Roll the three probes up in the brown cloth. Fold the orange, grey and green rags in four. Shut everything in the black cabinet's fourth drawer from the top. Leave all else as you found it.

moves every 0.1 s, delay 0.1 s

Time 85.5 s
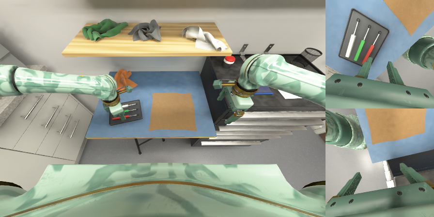C558 R569602311500600500501500600110e627549269 L445626318500600500546500411043e388539290 E500558

L487505507500516500500
L487505507500515500497
L489505505500512500500
L492504504500508500500
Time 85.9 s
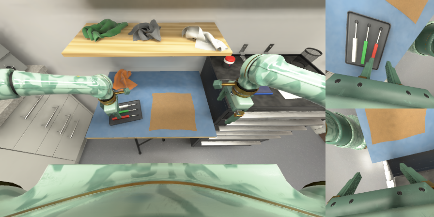C558 R569602311500600500501500600110e627549269 L440628321500600500525500403034e385540288 E500558

L496501502501504500500
hold
hold
L500500499500500500500
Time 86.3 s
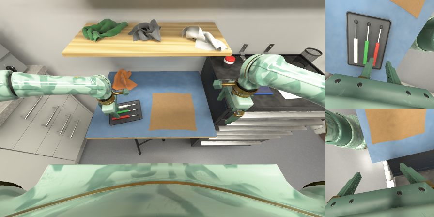C558 R569602311500600500501500600110e627549269 L438629322500600500519500402034e384541287 E500558

L500501500
L500507502
L501515504500500500497
L500525506
L500531509500501500500
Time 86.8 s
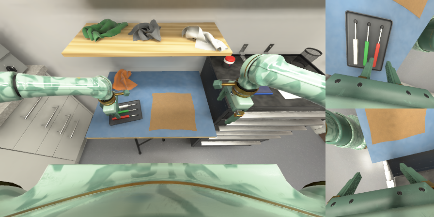C558 R569602311500600500501500600110e627549269 L439632322500600500519500402031e386543288 E500558

L500528508
L500520506
L500509503
L500503500
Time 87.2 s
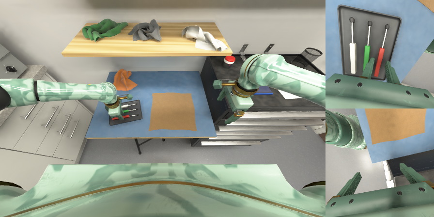C558 R569602310500600500501500600110e627549269 L438643326500600500518500402031e390550290 E500558

hold
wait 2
L500500500
L500501500
L500503500
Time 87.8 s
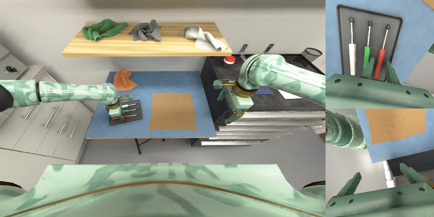C558 R569602311500600500501500600110e627549269 L438644326500600500518500402031e390550290 E500558

L500504500
L500504500
L500504499
L500504499
